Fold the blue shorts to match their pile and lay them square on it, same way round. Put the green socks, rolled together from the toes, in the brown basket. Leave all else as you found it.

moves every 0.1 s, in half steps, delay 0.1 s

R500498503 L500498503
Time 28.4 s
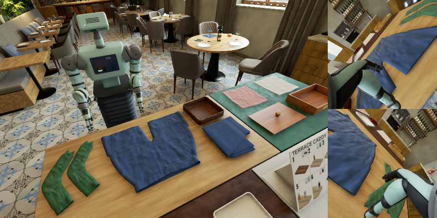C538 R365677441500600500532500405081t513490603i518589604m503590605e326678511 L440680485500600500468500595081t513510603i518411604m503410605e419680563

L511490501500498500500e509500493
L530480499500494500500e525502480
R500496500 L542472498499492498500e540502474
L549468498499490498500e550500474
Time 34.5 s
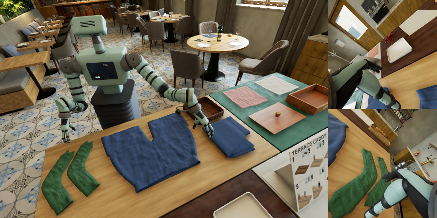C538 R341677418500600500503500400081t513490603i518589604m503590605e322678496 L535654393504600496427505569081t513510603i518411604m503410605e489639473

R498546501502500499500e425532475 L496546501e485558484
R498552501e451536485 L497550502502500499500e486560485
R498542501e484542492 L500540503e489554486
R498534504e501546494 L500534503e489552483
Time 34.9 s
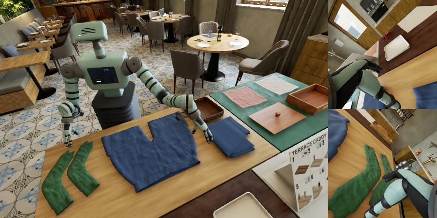C538 R341688418500600501503501400081t513490603i518589604m503590605e308685492 L535664393504600497427505569081t513510603i518411604m503410605e486651471

R498528504e507548492 L498528504e487552480
R498516501e513542487 L498512504498500501500e486542475
R498502501498500501500 Le487520480
hold
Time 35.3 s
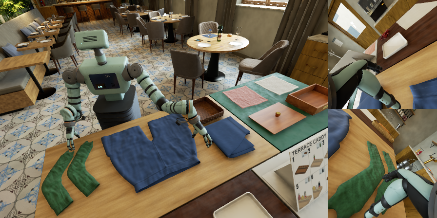C538 R341694418500600501503501400081t513490603i518589604m503590605e309695491 L535671393503600497428505569081t513510603i518411604m503410605e483662467

L497492502499500498500
hold
hold
R504496502500492500500i500499500m500499500 L482500499500506500500i500501500m500501500
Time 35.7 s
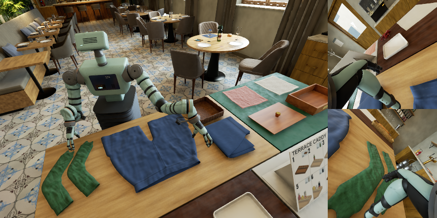C538 R342694418499600500503500400081t513490603i518589604m503590605e310695490 L535670393504600496428505569081t513510603i518411604m503410605e482663466

R509494505500484500500i500499500m500499500 L465502494503512500500i500501500m500501500
R512492509499482498500t500506501i500497501m500498500 L458502492503514500500t500495501i500503501m500502500
R516492511500480497500t500502501i500499501m500498500 L457502493500516500500t500498501i500501501m500502500
R517492509502480499500t500504501i500497501m500497500 L452504494500518500500t500495501i500503501m500503500
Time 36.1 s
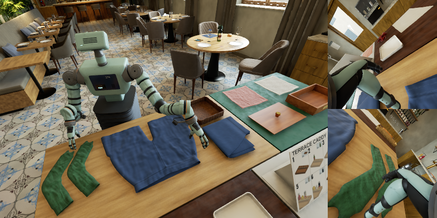C538 R344693419500600500514500401081t513493604i518587605m503588605e308695490 L528672391503600497434504575081t513508604i518413605m503412605e479666465

R517492509500478500500t500499500i500499500 L451504492501518502500t499500500i500501500m500502500
R519492511500476500500t500500501 L449506489501518502500t499500500
R519494511500476500500t500501500i500502499m500498500 L447506488501518502500t500500501i500499499m500501500
R519494511499476498500t500504501m500499500 L446508489501520502500
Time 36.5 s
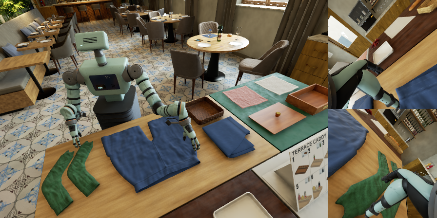C538 R348692421500600500529500404079t513493604i518583606m503586605e308694489 L519673389503600497443504582079t512507604i518417606m503414605e476668465

R521494511500474497500t500509502i500499500m500497500 L446508489501520502500t500498500m500502500
R521494511502474499500t500501500i500501499m500498500 L443508489501522502500t500497501i500496499m500501500
R521494511500474500500t500505501i500502500m500498501 L442508487500522500500t500489502i500502500m500504500
R523496510500472500500t500497499i500506498m500499500 L442510487502522499500t500498500i500499499m500502500
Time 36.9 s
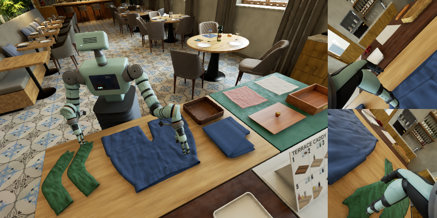C538 R353691423500600500547500412070t513499606i517579607m503583605e306694487 L507675386501600498457503590076t512505605i517418607m504415605e471671465

R523496510500472500500t500500499i500503498m500498500 L441512485503522500500t500500499i500500499m500503500
R524496512500472497500i500499499 L442512484501522502500t500501500i500499500m500502500
R524498512500472497500t500503501i500498501m500498500 L441512485501522502500t500490501i500506501m500506500
R524498512500472500500t500516501i500490502m500493500 L441512485501522502500t500501500i500501500m500501500
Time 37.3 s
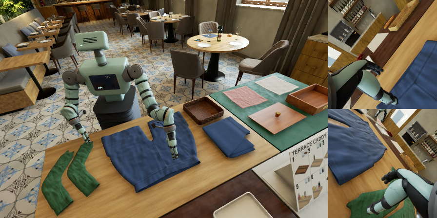C538 R358691425500600500565500424071t513498605i517582605m503581605e305692484 L494679383501600499473501596070t513501605i518418606m504419605e467673464

R524496512500472500500t500502500i500497500m500497500 L442512484501524502500t500494500i500504500m500502500
R526498510500472500500i500500499 L442514484501524502500t500506499i500496499
R526500510500472500500t500495499i500503499m500500499 L441514483501522502500t500502499i500501499m500502500
R524500512500472497500t500498499i500499499m500499500 L444516483501522502500t500502499m500501500
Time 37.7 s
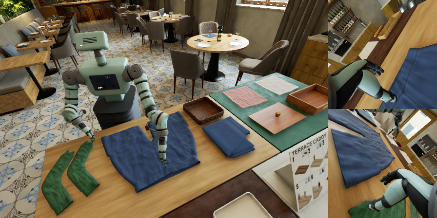C538 R364691427500600500580500440061t513504606i517578606m504577605e305691481 L481682379501600500490500600063t513497606i517422606m504422605e463674463

R523500510500472497500t500505500i500498500m500497500e513496490 L444516483498522501500i500503499m500502500
R523504510500472500500t500499499i500501499m500499500e515496491 L445516485498522501500t500499500i501500500m500501500
R526506510500472500500t500499500i501500500e513496490 L445516485500522500500t500493500i500505500m500504500
R526506510500474500500t500506500i500495500m500497500e513498490 L446518483500522500500t500500499i500502500m500502500
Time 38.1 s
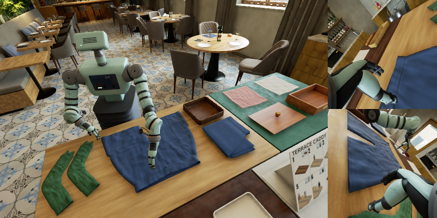C538 R370692429500600500592500461061t513503605i517578605m504576605e307690478 L467687374500600500509500600063t513498605i518423605m504424605e458674462

R523508510500474500500t500502500i500498500m500498500 L449518484498520501500t500498500i500503500
R523510510500476500500t500503500i500498500 L451518485498520501500t501488500i500509500m500506500
R523510510500476500500t500509500i500494500m500496500 L451518485500520500500t500499500i500501500m500501500
R520510510500476500500t499500500i500499500m500499500 L453518486500518500500t500495500i500504500m500503500
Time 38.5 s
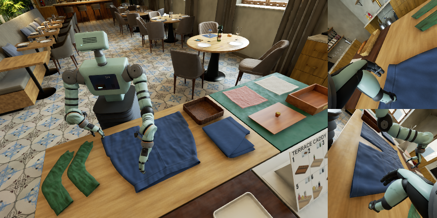C538 R375694430500600501597500477056t513506605i518575605m504574605e309689477 L457691371500600500523500597053t513494605i518428605m504427605e456673460

R520510510499478498500t500505500i500496500m500497500 L458518485500518500500t500503500i500498500m500499500
R519510508499480498500t500496500i500501500m499500500 L459518486500518500500
R519510508500480500500t500498500m499500500 L460516488498516501500m500501500
R519510508500480500500i500500499m500500501 L463514488498514501500m500501500
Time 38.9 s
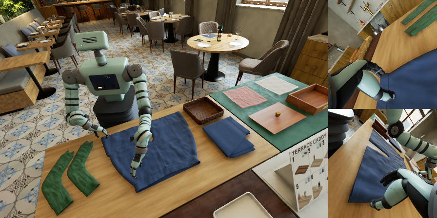C538 R380697432500600500600500494049t513510605i518571606m503571605e312689475 L448696367501600501536499593051t513492605i518429605m504428605e453671458

R516508508500484500500i500499500m501500500 L469512489500512500500
R508504507502490499500 L481506495500508500500
hold
hold
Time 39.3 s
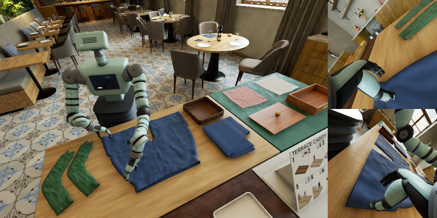C538 R383700433500600501600500506051t513508605i518571605m504571605e314688474 L441700364500600500545499589051t513493605i518429605m504429605e451669456

hold
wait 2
R498496501 L500494503
L498492504
hold
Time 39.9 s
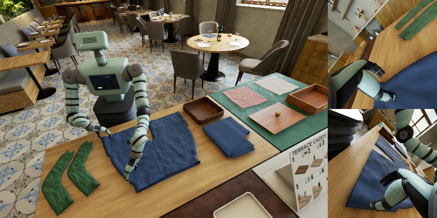C538 R383699433500600501600500506051t513508605i518571606m504571605e314688474 L441699364500600500545500590051t513493605i518429605m504429605e451669456

R500496503
hold
hold
R502504503498500501500 L504504502
R504512505 L508512504
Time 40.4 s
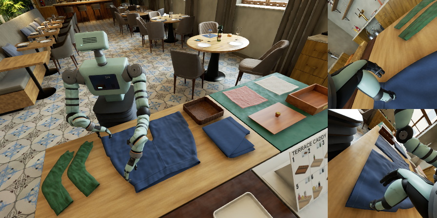C538 R383699433500600501600500506051t513508605i518571606m504571605e314688474 L441699364500600500545500590051t513493605i518429605m504429605e451669456

R505518506e498504504 L511518504
R506520505e494500502 L511520501
R506520505499498498500e494500502 L511520501
R508518507e497500502 L510518503
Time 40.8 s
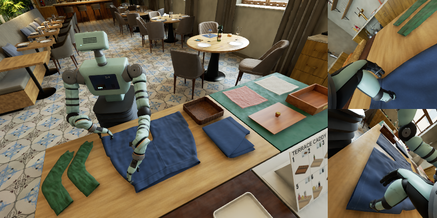C538 R385705434500600500600500507051t513508605i518571606m504571605e313689475 L444705364500600500545500590051t513493605i518429605m504429605e452670456

R505518506 L510518503498500501500
R504514505498500501500 L510514503
R502508503
hold
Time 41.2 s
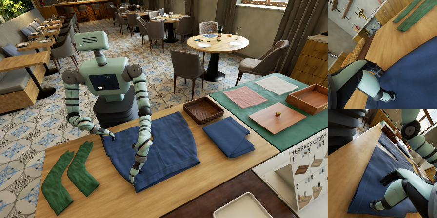C538 R386708435500600500600500507051t513508605i518571606m504571605e313690476 L446708365500600500545500589051t513493605i518429605m504429605e453670457

hold
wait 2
L500498503
hold
R500500503 L500498503
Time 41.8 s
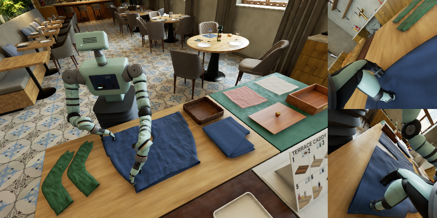C538 R386708435500600500600500507051t513508605i518571606m504571605e313690477 L446708365500600500545500590051t513493605i518429605m504429605e453670457

L498500501
R498500501
hold
L500498503
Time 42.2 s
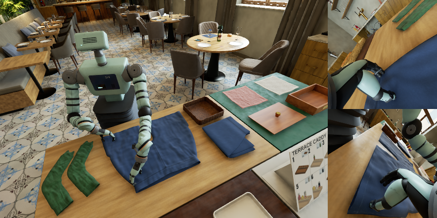C538 R386709435500600500600500507051t513508605i518571606m504571605e313690477 L446709364500600500545500590051t513493605i518429605m504429605e453670457

R500500503 L500500503
hold
R498500501 L498498504
R498500501t500501500i500498500m500498500 L498498504t500497500i500503500m500502500
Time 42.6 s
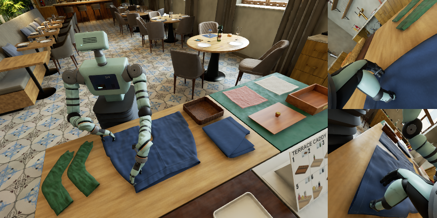C538 R386709435500600499600500507051t513508605i518571606m504571605e313690477 L446710364500600500545500590051t513493605i518429605m504429605e453670457

Rt500502500m500499500 L500500503t500486498i500510499m500505499
R501500502t501513498i500491499m500495499 Lt501475496i499517498m500509499
Rt502524496i500485498m500492499 Lt502474494i499518497m500511498
R498502501t501523495i500484497m500490498 L498498501t501486497i500511498m500510499
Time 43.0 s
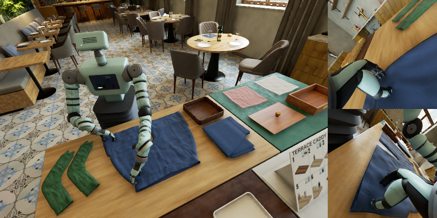C538 R386710435500600500600500507032t514520604i518562605m504567604e313690477 L446710365500600500545500590018t514471602i517445604m504437604e453670457

R498502501t500512497i500490498m500492499 L498500501t500498500m500508500
R498502501t500501500i500496500m500493500 Lt498520504i501486503m500493502
R498498501t499495502i500500501 L500496503t498523504i500482503m500486502
R498496501t500497502 Lm500484501
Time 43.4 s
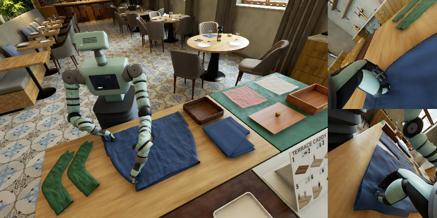C538 R386711435500600500600500507013t514530601i518552603m504559604e313690478 L446710364500600500545501589023t513476603i518442605m504439605e453670457

Rt500500501i500499500m500496500 Lt500512500i500491500m500488500
Rt500502500i500498500m500497500 Lt500509499i500494499
Rt500502500i500497500m500497500 Li500495499m499495500
Ri500498500 Lt500505500
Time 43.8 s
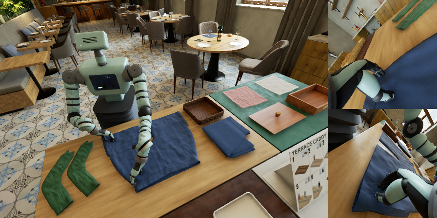C538 R386710435500600500600500507012t513529603i518552604m504555604e313690477 L446710364500600500545501590051t512492604i518429605m504427605e453670457

Rm500498500 Lm499498501
R500492503 Lt500501500i500502500m500499501
R500482503t500497501i500502501m500500501 Lt501499500m500500501
R501480502502500499500t499490501i500508501m500506501 Li500503501m500500501
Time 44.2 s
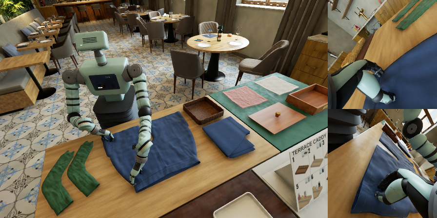C538 R386709435500600499600500507010t513529603i518551604m504554604e313690477 L446710364500600499545501589053t512494604i517429605m503428605e453670457

R501486502t499483501i500515501m500513500 Lt500497501m500501501
R501492502t500480501i500518501m500517500
Rt500485500i500514500m500513500 Lt500497500m500501500
R500500503t500491500i500508500 Lt500497500m500502500
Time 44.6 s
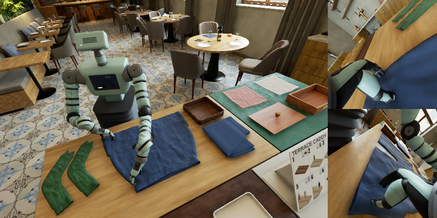C538 R386707435500600500600500507047t513510604i518569606m504570605e313689476 L446710364500600499545501589050t513492605i517431606m503428606e453670457

R500502503
R500502500
R500502500 Lt500498500m500503501
Lm500503500
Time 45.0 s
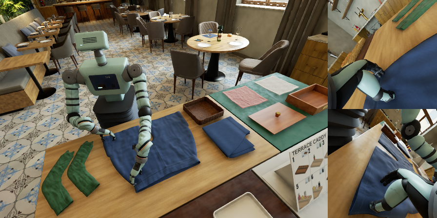C538 R386708435500600500600500507054t513506604i518572605m504572605e313690476 L446710364500600499545501589049t513491605i517431606m503429605e453670457

R500502503 Lt500498500
R500504503
R500504503 Lm500502500
R498504501
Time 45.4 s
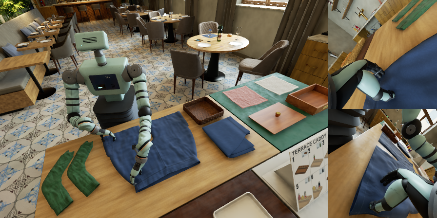C538 R386709435500600500600500507054t512506604i518572605m504572605e313690477 L446710364500600499545501589047t513490605i517431606m503431605e453670457

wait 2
Lt500498499
Li501500499
R501498502 Lt500500499i501499499m500500499
R501500502 L500502503
R498502501 Lt500502500i500499500m501499500
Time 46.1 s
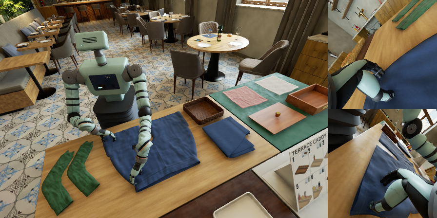C538 R387710435500600500600500507054t513506604i518572605m504572605e313690477 L446710364500600499545501589046t513489604i518431605m503431605e453670457

R498502501 Lt500502501
R498504501m499501500 L500502503i499500501
Lt500502501
Lm500499501
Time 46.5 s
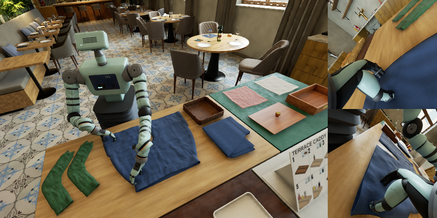C538 R386710435501600500600499507055t512506604i517573605m503573605e313690477 L446710364500600499545501590047t513490605i518430606m504431605e453670457

Rm500501501 L500504503t500503500
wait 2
Rt501500501 Lt500503500m499499501
hold
Li500499499m500498501
Rt501499500m500501501 Lm500498501
hold
R500502500t501501500i500498500m500499500 Lt500503500
Rt501506500i500495500m500497500 Li500500501
Rt501508500i500494500 Lm500497501
Rt500506500m500497500
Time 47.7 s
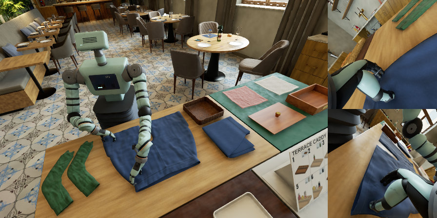C538 R386710435500600500600500507051t513508605i518571605m504572605e313690477 L446710364500600499545501589048t512491604i517429605m503431605e453670457

Rm500496500
hold
Rt500501500
Lm500496501
Rt500506500i500496500m500496500 Lt500497500i500503499m500502500
R498504501t501517497i500488498m500492499 Lt500496500i500504500m500503500
Rt502529493i500481496m500488498 Lt500499500i500502500m500501500
